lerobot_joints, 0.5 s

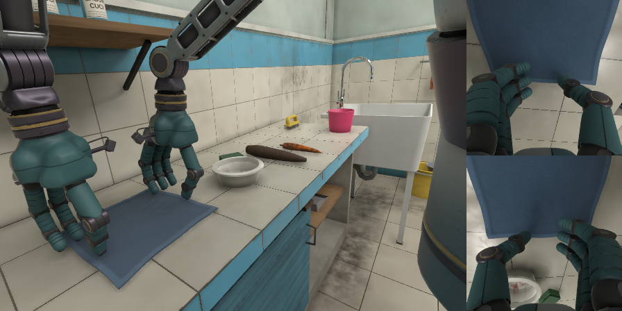R joints -61 100 -5 39 -4 51 14, 451 637 49, 5 13 -99, 63 76 13, 66, tips 0 -48 232, 37 46 235, 0 46 235, -37 46 235. L joints 76 39 5 98 -16 25 -9, 251 806 43, 4 -3 -100, -63 -77 0, 65, tips 0 48 232, 37 -45 234, 0 -45 234, -37 -45 234. Torso joints 222. Camera -220 506 343, 95 -8 -31, -11 -99 -8
{"right_j1.pos": -61.4, "right_j2.pos": 99.6, "right_j3.pos": -5.4, "right_j4.pos": 39.1, "right_j5.pos": -3.8, "right_j6.pos": 51.0, "right_j7.pos": 13.5, "right_grip.pos": 33, "right_thumb_x.pos": 0.0, "right_thumb_y.pos": -48.3, "right_thumb_z.pos": 232.0, "right_index_x.pos": 36.8, "right_index_y.pos": 45.8, "right_index_z.pos": 234.8, "right_middle_x.pos": 0.0, "right_middle_y.pos": 45.7, "right_middle_z.pos": 234.8, "right_ring_x.pos": -36.8, "right_ring_y.pos": 45.7, "right_ring_z.pos": 234.8, "left_j1.pos": 75.5, "left_j2.pos": 38.8, "left_j3.pos": 4.8, "left_j4.pos": 98.4, "left_j5.pos": -15.5, "left_j6.pos": 25.0, "left_j7.pos": -8.9, "left_grip.pos": 32, "left_thumb_x.pos": 0.0, "left_thumb_y.pos": 48.1, "left_thumb_z.pos": 231.8, "left_index_x.pos": 36.8, "left_index_y.pos": -45.4, "left_index_z.pos": 234.2, "left_middle_x.pos": 0.0, "left_middle_y.pos": -45.4, "left_middle_z.pos": 234.2, "left_ring_x.pos": -36.8, "left_ring_y.pos": -45.4, "left_ring_z.pos": 234.2, "t1.pos": 221.9}

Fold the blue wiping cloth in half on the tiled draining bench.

{"right_j1.pos": -61.1, "right_j2.pos": 101.1, "right_j3.pos": -5.4, "right_j4.pos": 37.7, "right_j5.pos": -3.9, "right_j6.pos": 50.7, "right_j7.pos": 13.4, "right_grip.pos": 33, "right_thumb_x.pos": 0.0, "right_thumb_y.pos": -48.9, "right_thumb_z.pos": 232.1, "right_index_x.pos": 36.9, "right_index_y.pos": 46.1, "right_index_z.pos": 235.1, "right_middle_x.pos": 0.0, "right_middle_y.pos": 46.1, "right_middle_z.pos": 235.1, "right_ring_x.pos": -36.9, "right_ring_y.pos": 46.1, "right_ring_z.pos": 235.1, "left_j1.pos": 75.3, "left_j2.pos": 40.1, "left_j3.pos": 4.4, "left_j4.pos": 98.1, "left_j5.pos": -15.7, "left_j6.pos": 23.8, "left_j7.pos": -8.8, "left_grip.pos": 32, "left_thumb_x.pos": 0.0, "left_thumb_y.pos": 48.3, "left_thumb_z.pos": 231.9, "left_index_x.pos": 36.9, "left_index_y.pos": -45.5, "left_index_z.pos": 234.1, "left_middle_x.pos": 0.0, "left_middle_y.pos": -45.5, "left_middle_z.pos": 234.1, "left_ring_x.pos": -36.9, "left_ring_y.pos": -45.5, "left_ring_z.pos": 234.1, "t1.pos": 222.0}
